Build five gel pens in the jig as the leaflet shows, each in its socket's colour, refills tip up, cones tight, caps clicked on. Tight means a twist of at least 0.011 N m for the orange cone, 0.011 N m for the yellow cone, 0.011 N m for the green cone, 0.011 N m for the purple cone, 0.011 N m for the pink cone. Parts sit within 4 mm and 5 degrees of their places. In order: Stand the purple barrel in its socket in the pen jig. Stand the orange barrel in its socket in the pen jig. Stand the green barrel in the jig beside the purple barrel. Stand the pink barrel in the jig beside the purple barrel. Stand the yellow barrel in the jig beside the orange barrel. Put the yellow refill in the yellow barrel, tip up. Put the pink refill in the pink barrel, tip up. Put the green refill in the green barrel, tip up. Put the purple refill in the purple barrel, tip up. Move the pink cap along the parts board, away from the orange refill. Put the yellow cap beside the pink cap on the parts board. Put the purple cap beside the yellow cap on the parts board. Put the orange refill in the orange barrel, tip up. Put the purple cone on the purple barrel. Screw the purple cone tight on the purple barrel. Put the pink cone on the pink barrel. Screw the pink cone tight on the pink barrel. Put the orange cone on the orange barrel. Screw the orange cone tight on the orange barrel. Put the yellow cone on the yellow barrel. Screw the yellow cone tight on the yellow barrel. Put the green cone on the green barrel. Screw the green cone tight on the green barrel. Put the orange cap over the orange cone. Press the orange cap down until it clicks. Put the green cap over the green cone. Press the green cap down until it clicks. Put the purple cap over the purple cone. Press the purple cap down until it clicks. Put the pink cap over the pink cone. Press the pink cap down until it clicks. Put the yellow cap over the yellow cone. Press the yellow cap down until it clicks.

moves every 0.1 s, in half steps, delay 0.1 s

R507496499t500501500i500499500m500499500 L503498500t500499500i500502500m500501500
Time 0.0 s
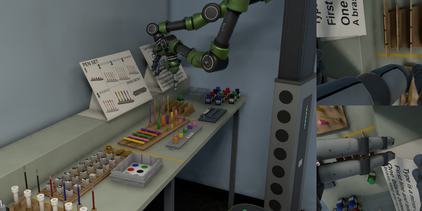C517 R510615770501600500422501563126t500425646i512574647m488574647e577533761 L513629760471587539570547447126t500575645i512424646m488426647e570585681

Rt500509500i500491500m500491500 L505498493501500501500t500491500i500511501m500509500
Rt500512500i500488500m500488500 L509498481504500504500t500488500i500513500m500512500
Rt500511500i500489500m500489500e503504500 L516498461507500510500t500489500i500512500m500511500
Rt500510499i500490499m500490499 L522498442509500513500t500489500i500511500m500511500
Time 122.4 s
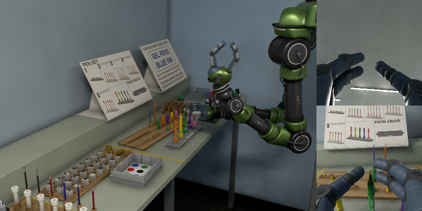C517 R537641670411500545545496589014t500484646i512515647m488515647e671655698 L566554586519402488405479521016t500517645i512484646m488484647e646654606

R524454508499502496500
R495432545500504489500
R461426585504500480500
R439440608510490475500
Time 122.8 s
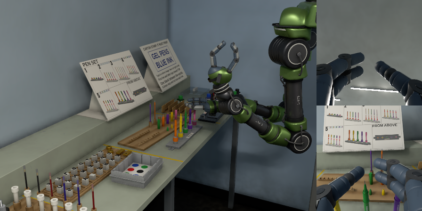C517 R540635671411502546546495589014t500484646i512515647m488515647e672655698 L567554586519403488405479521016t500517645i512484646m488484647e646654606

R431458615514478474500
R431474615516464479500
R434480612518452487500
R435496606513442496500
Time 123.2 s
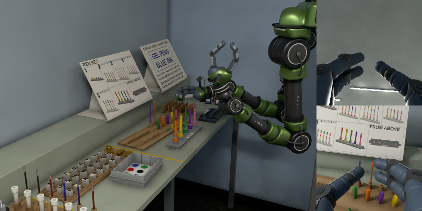C517 R527627692407513535533481593014t500484646i512515647m488515647e663654698 L566554586519402489405479521016t500517645i512484646m488484647e646654606

R433522599504434504500
R432550589494428511500
R440578568478430515500
R453600543464436517500
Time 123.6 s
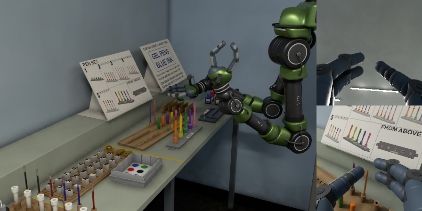C517 R515633707401512498496479598014t500484646i512515647m488515647e651652706 L566554586519402489405479521016t500517645i512484646m488484647e646654606

R461596520460452515500
R462570503468470510500
R468538494480486505500
R479516492
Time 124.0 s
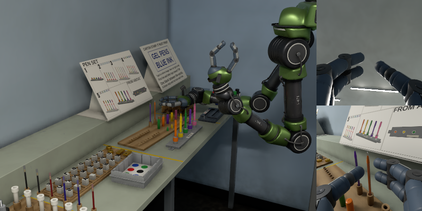C517 R507647711404500471471497596014t500484646i512515647m488515647e638646715 L566554586519402489405479521016t500517645i512484646m488484647e646654606

R492506494
hold
hold
hold
hold
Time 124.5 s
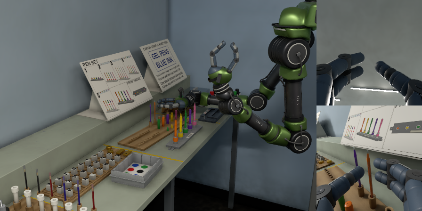C517 R505649710405500469469500595014t500484646i512515647m488515647e635644716 L566554586519402488405479521016t500517645i512484646m488484647e646654606

hold
R500500497
hold
hold
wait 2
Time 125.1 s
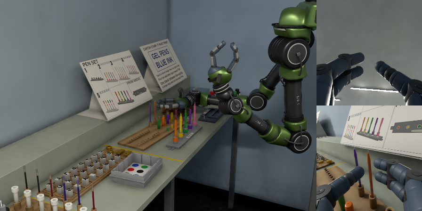C517 R505649709405500470470500595014t500484646i512515647m488515647e634644715 L566554586519402488405479521016t500517645i512484646m488484647e646654606

R489498497
R478498493
R469498490
R471498492
R480498493
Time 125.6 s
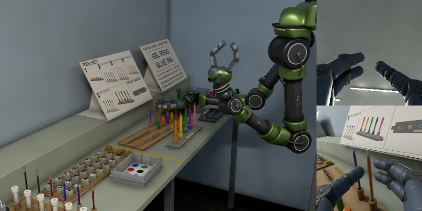C517 R502649708405500469469500595014t500484646i512515647m488515647e631642716 L566554586519402488405479521016t500517645i512484646m488484647e646654606

hold
R500498497500498500500
hold
hold
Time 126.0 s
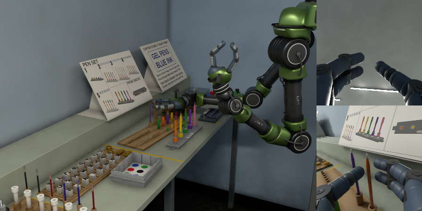C517 R499649708405500469469500595014t500484646i512515647m488515647e629641716 L566554586519402488405479521016t500517645i512484646m488484647e646654606

hold
Rt500505500i500495500m500494500
hold
Rt500505500i500495500m500494500
Rt500505500i500495500m500494500
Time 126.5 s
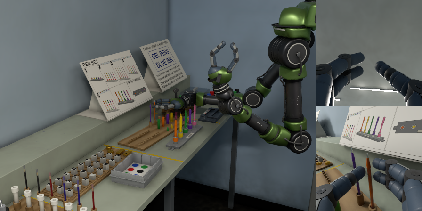C517 R499649708405500469469500595008t500487646i512512647m488512647e629640716 L566554586519402488405479521016t500517645i512484646m488484647e646654606

Rt500505500i500495500m500494500
Rt500501500i500494500m500498499
R503498500t500503498i500498499m500497498
hold
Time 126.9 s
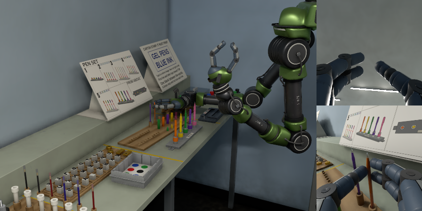C517 R499649708405500469469500595003t500489647i512509648m488509648e629640716 L566554586519402488405479521016t500517645i512484646m488484647e646654606

hold
hold
R503488500
R503468500
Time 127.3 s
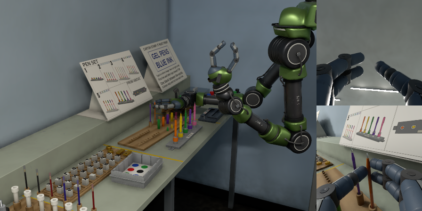C517 R499649708405500469469500595003t500489645i512509647m488509647e629640716 L566554586519402488405479521016t500517645i512484646m488484647e646654606

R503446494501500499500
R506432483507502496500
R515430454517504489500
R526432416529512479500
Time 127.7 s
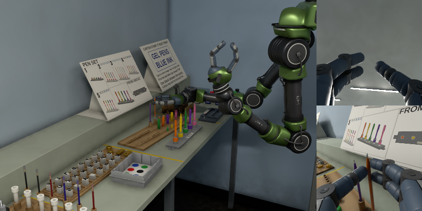C517 R499642707405501469469499595003t500489645i512509647m488509647e630641716 L566554586519402488405479521016t500517645i512484646m488484647e646654606

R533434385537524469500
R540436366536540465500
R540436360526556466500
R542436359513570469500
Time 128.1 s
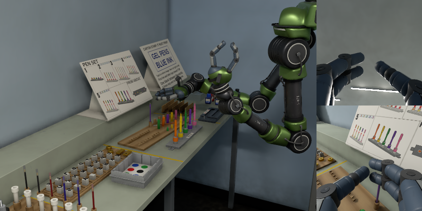C517 R503632690404521482478485596000t500492644i512508646m488507646e635645707 L566554586519403488405479521016t500517645i512484646m488484647e646654606

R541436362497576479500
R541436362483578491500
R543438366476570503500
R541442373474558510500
